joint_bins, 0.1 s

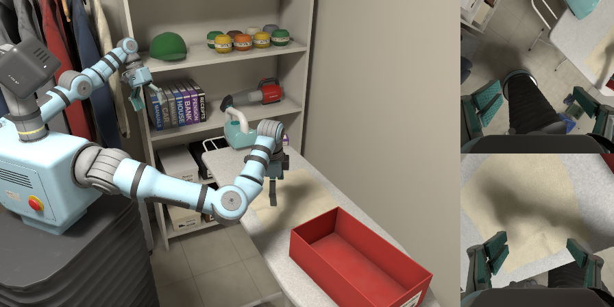R joints 30 67 87 64 -108 74, 377 -527 955, 18 -4 -98, -96 -22 -17, 104. L joints 101 -13 14 25 -113 15, 520 17 1100, -8 -34 -94, -12 -93 35, 120. Torso joints 293. Camera -480 -766 1624, 78 36 -52, 40 -92 -3

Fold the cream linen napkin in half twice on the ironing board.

127 129 133 132 131 147 221 126 128 132 128 126 129 255 128
